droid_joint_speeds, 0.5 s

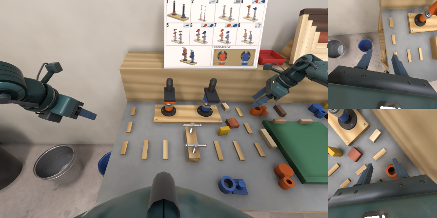R joints 87 50 -100 46 -60 72 -72, 594 -424 91, 18 36 -92, 88 -47 -1, 56. L joints 103 78 -100 133 -104 66 38, 421 259 182, 47 -18 -87, -35 -94 0, 56. Torso joints 369. Base. Head 0 44. Camera 112 1 501, 72 0 -69, 0 -100 0

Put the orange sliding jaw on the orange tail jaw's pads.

[0.01, 0.00, 0.00, 0.02, -0.01, 0.00, 0.01, 0.49, 0.00, 0.01, 0.00, 0.00, 0.00, -0.01, -0.01, 0.49, 0.000, -0.008, -0.095, 0.007, 0.00, 0.00]
